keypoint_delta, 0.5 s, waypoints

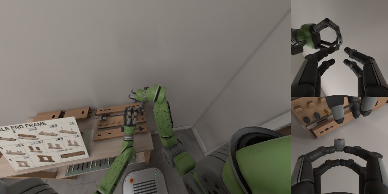R -62 490 431, -46 70 55, -85 -53 -4, 17, tips 19 -16 130, 18 17 130, -18 6 130, -18 -6 130. L -96 517 347, 4 -55 83, -48 72 50, 23, tips 18 19 146, 18 -19 147, -18 -19 147, -18 20 146. Base. Camera 1592, 0 75 66, 100 0 0

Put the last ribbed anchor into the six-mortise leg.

R500500499488493500512508501t500504498i500493497m500494496r500506496 L508481538502503502506497497t500500500i500500499m500500499r500500500 B500500500
